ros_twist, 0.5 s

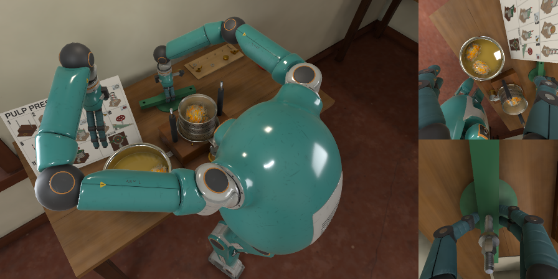R 592 -144 48, 0 0 -100, -89 47 0, 28, tips 0 -22 145, 12 23 146, -12 23 146. L 440 247 377, 0 0 -100, 71 -70 0, 126, tips 0 88 137, 12 -87 139, -12 -87 139. Base. Camera -141 489 1104, 34 -44 -83, -78 -63 2

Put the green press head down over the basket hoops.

right_twist: {linear: {x: -0.013, y: -0.001, z: 0.095}, angular: {x: 0.00, y: 0.00, z: 0.02}}
right_gripper: {position: 0.013}
right_thumb: {thumb_x: 0.000, thumb_y: 0.000, thumb_z: 0.000}
right_index: {index_x: 0.000, index_y: 0.000, index_z: 0.000}
right_middle: {middle_x: 0.000, middle_y: 0.000, middle_z: 0.000}
left_twist: {linear: {x: 0.000, y: 0.000, z: 0.000}, angular: {x: 0.00, y: 0.00, z: 0.00}}
left_gripper: {position: 0.126}
left_thumb: {thumb_x: 0.000, thumb_y: 0.000, thumb_z: 0.000}
left_index: {index_x: 0.000, index_y: 0.000, index_z: 0.000}
left_middle: {middle_x: 0.000, middle_y: 0.000, middle_z: 0.000}
cmd_vel: {linear: {x: 0.000, y: 0.000}, angular: {z: 0.000}}
